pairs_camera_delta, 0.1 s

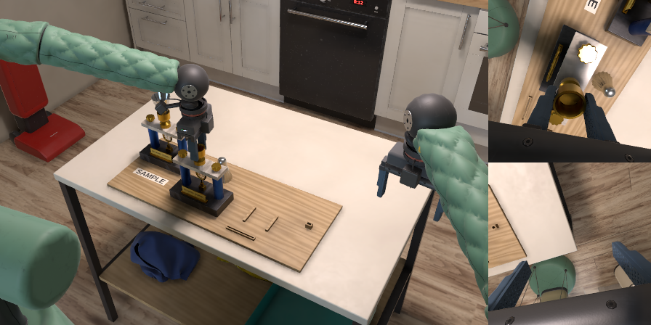R 336 81 1037, 3 77 64, 80 36 -48, 110. L -121 -30 1344, 3 77 64, 37 -60 70, 37. Camera 1013, -3 -77 -64

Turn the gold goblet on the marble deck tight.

R: position x=+0 y=+0 z=+0 | L: position x=+0 y=+0 z=+0 rotation rx=+0.1 ry=+4.2 rz=+3.6 grip=-5
